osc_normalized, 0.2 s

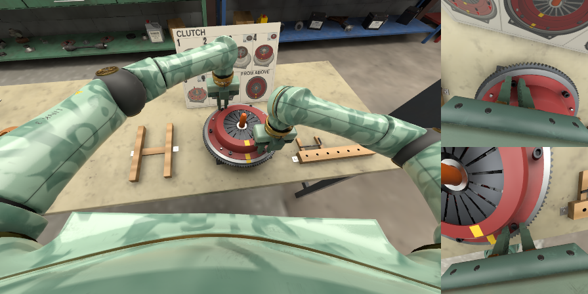R 371 -145 82, 0 0 -100, 13 -99 0, 22. L 567 3 84, 0 0 -100, 14 -99 0, 15. Base. Camera 128 1 528, 49 1 -87, 2 -100 0

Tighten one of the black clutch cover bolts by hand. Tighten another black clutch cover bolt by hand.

[0.006, -0.010, 0.000, -0.001, 0.000, 0.567, 0.51, -0.002, 0.013, -0.002, 0.002, 0.009, 0.551, 0.64, 0.000, 0.000, 0.000]
